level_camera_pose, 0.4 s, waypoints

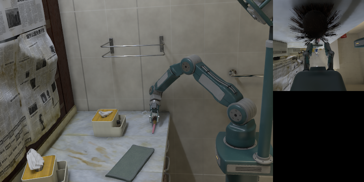R 49 834 1644, -12 71 -70, 99 0 -16, 32. Base. Camera 873, -3 36 93, 100 7 0
R512708661488571430599500484032 B500500500

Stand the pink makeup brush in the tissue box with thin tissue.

R512713661487571431598501483032
